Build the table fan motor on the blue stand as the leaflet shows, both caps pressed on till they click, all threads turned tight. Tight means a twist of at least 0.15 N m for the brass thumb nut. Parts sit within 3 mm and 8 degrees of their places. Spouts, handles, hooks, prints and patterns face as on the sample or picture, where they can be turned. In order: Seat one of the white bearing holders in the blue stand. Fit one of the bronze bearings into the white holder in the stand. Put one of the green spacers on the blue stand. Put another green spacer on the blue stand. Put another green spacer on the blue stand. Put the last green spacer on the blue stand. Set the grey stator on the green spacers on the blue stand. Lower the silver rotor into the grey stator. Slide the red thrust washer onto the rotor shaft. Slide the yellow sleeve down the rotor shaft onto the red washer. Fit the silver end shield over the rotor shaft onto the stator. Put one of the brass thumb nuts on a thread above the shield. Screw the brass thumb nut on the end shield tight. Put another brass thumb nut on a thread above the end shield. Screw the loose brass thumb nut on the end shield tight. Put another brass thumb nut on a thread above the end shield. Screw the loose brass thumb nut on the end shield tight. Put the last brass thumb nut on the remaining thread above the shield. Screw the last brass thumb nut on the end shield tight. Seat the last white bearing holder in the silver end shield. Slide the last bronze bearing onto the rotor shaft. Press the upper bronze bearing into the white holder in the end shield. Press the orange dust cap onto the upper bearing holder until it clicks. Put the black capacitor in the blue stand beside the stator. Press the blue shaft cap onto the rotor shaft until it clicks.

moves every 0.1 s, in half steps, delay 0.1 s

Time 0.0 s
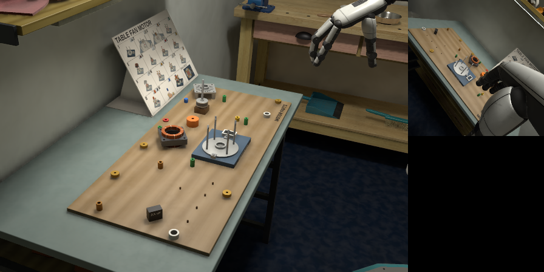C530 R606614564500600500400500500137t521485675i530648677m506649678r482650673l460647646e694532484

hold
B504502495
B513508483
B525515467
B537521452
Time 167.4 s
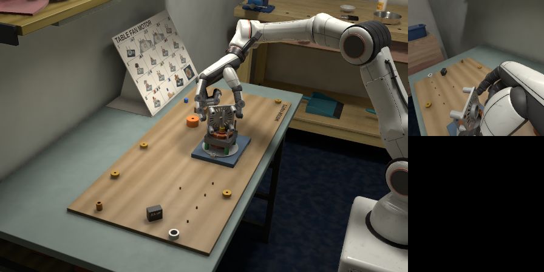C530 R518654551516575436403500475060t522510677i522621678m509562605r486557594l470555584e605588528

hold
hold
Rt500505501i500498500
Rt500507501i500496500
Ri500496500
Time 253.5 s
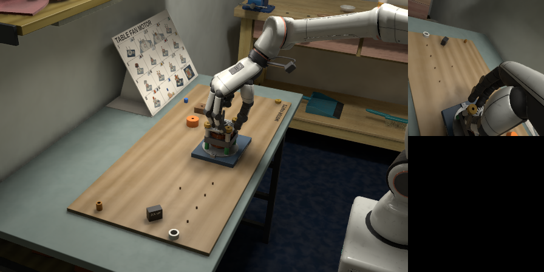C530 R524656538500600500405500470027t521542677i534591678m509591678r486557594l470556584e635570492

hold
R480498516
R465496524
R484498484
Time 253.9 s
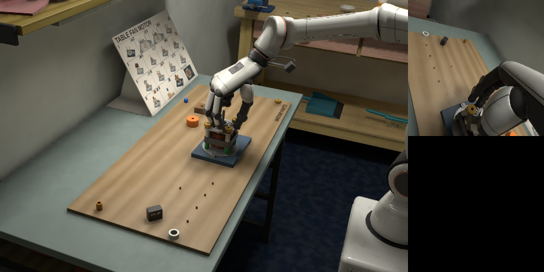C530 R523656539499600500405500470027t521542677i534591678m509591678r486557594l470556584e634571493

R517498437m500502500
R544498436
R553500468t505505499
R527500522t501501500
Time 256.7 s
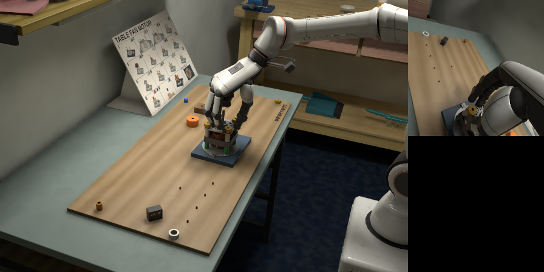C530 R524656538500600500405500470028t521542676i534591678m509591678r486557594l470556584e635570492

R502498499500484500500t500503499i500497499r500500499
R501500502500468500500t500501500i500498500r500501500
R501500502500452500500t500502500i500499500r500500499
R501500502500438500500t501506499i500497499m500497499r500501497l500500497
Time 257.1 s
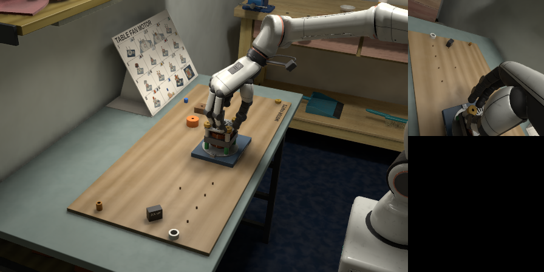C530 R524656538500600500409500459023t521544676i534589678m509589678r486557594l470556584e632571494

R500500500499430498500t500501500i500499500m500499500r499500500l500500501
R500500500499426498500t500498500i500501500r500500501l500500501
R500500500499428498500t499496501i500502501m500501501
R501500502498432497500
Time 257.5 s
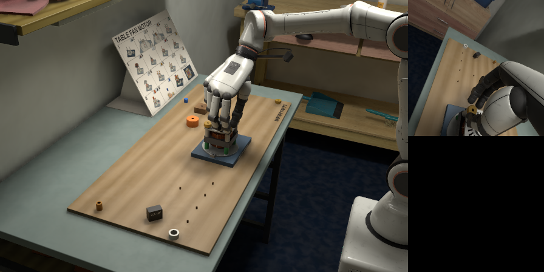C530 R524656538499600501440500420021t522546676i534587678m509588678r486557593l470555584e620574504

R501500502498444497500
R500500500498460497500
R502498499498478497500
hold
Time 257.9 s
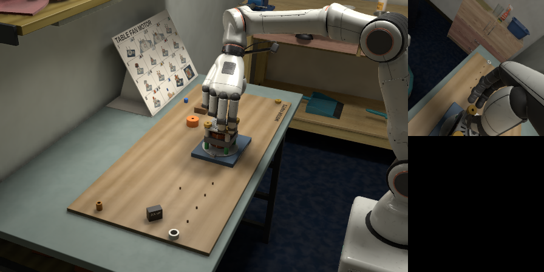C530 R524656538499600500478500402024t521544677i534589678m509589678r486557594l470556585e610579511

hold
R502500499
R502500499500500500500t500504500i500497500m500497500
R500502500t500506500i500494500m500494500
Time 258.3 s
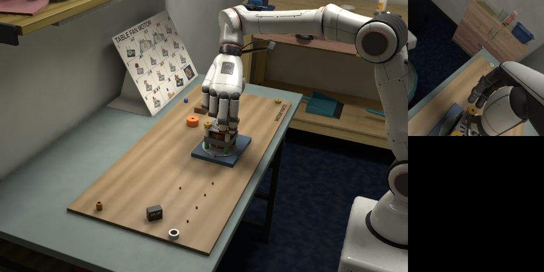C530 R524656538500600500481500402024t521544677i534589678m509589678r486557594l470556585e608580512

R499504503
Rt500501500i500494500m500494500
Rt500502499i500498499m500498499
Rt501511497i499494498m500494497r500500498l500500498
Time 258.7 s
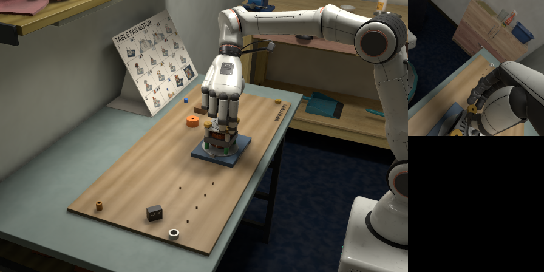C530 R524656538500600500481500402016t522547677i534583679m509584679r486557594l470556585e608580512

R501502502500502500500t502522493i498490496m499490495r500500496l501500496
R503500501500516500500t502528490i497487495m499487494r500500496
R503500501500532500500r500500496l501501496
R502500499501548502500i497487495m499487494r500500496l501501496
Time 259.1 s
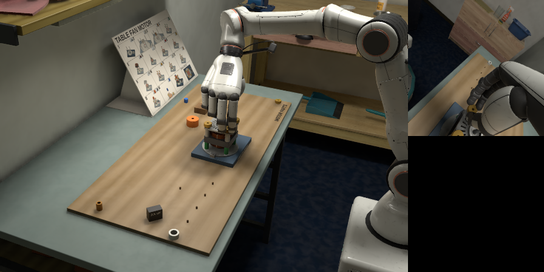C530 R524657538500600500473500404012t521550676i534582678m509583678r486557590l470556581e609580511

R500500500501558502500t504526491m499486494r500500496
R500500500501564502500t505526491r500501496l500501497
R500500500501562502500r500501496l500501497
R498500501502552503500
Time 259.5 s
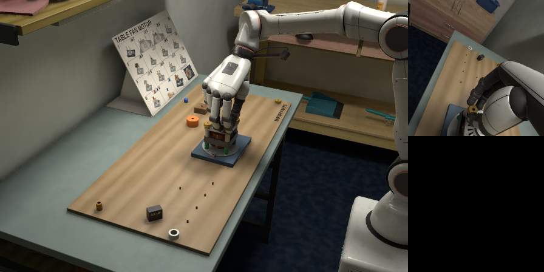C530 R524657538501600499435500424012t517550676i534581677m508584678r486557585l470557577e619575505

R499500503502542503500t510526491r499501496l500501497
R499500503502526503500
hold
Rt513526491m499484492r500502498l500501499
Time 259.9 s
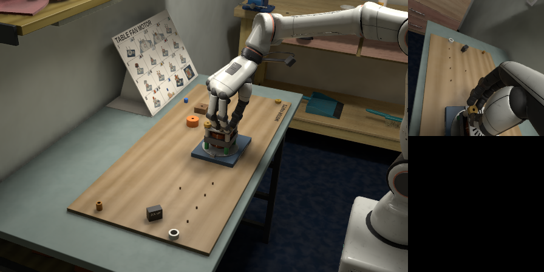C530 R524657538500600500418500442012t515550676i534581677m509585679r486558581l469558573e627572499

hold
R500500500500500500500
Rt514527491r499502499
hold
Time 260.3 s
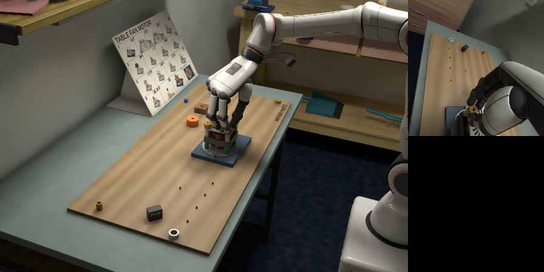C530 R524657538500600500419500442012t516550676i534581677m508585678r486560580l469559573e627572499

hold
R500500500500500500500t515527490m499483492
hold
hold
Rt516527490
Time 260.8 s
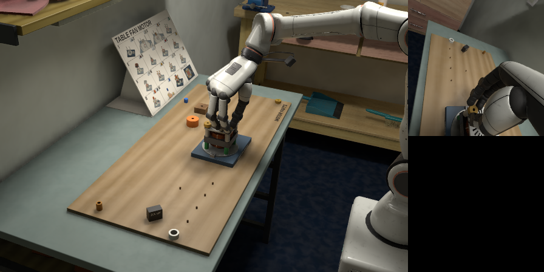C530 R524657538500600500419500441012t516550676i534581677m508585678r485561579l469559572e627572499

Rt516526491m500484493
Rt508513497i499495498m500492497
R498500504501498502500t499500500i500501500m499500500r501500500l499500500
Rt499499500m499501500
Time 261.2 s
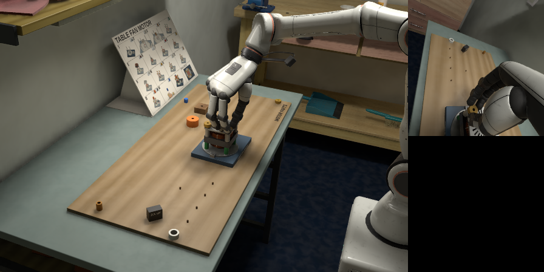C530 R524657538500600500419500441013t517549676i534581677m509585679r485561579l469559572e627572499

Rt500499500i500502500m500502500
Rt501498500i499502500m500502500
Rt501497500i499503500m500503500r499500500l501500500
Rt501496500i499504500m500503500
Rt500498500m500502500
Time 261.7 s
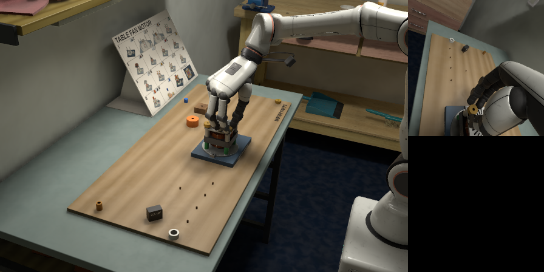C530 R524657538500600500419500441019t516546676i534584677m508588679r486561579l468559572e627572499

R501500502500498500500
hold
Ri500499500
R502498499
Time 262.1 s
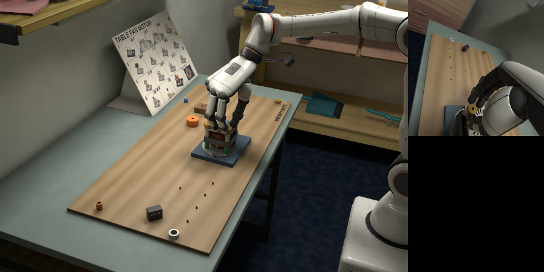C530 R524657538500600500420500440023t516544676i533587677m508590679r486561579l468559572e626572499

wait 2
R503482501t501498500i501503500m500502500r500499502l501498503
R503462505t503498500i501504500r500498506l501499504
R508444512t504498500m501501499r500498505l501497507
R512442521i500502500r500498509l501499504
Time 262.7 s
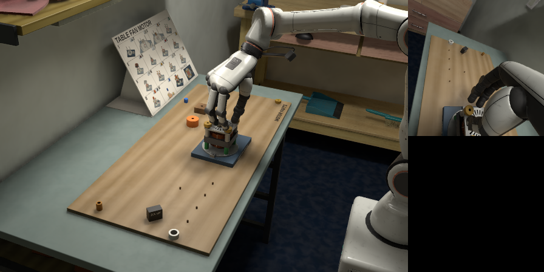C530 R524652539500600500420500440027t518543676i534590677m508591679r486559583l469558576e627572499

R513456523500502500500t502500500l502497505
R513472523r500499507l502498504
R518480529r500500503l501499504
R525482543r500500503
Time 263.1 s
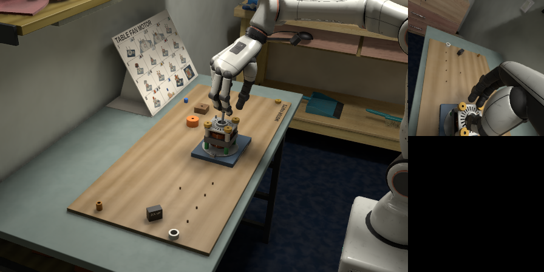C530 R527643544499600500419500441028t520542676i534591677m509591678r486557592l470555582e628572499

R536486563500502500500t501500500l500501502
R543490580
R549500590500504500500
R550508594
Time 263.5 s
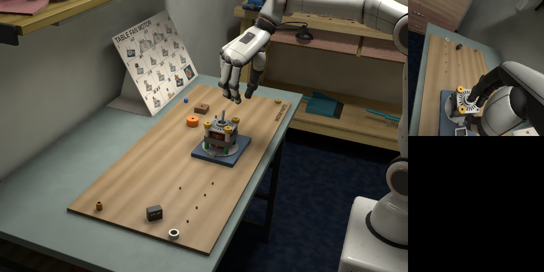C530 R534640559499600500419499442028t521542676i534591677m509591678r486557594l470555584e627573503

R551514596499502498500
R550518594499504498500
R552522593
R549526590502502499500
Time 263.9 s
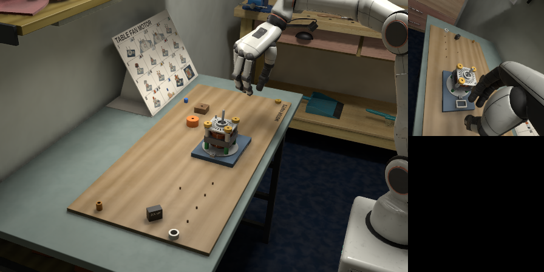C530 R546644582498600499417498444028t521542676i534591677m509591678r486557594l470556584e624577516

R549528590502502499500
R549530590502504499500
R549530590502504499500
R548532588
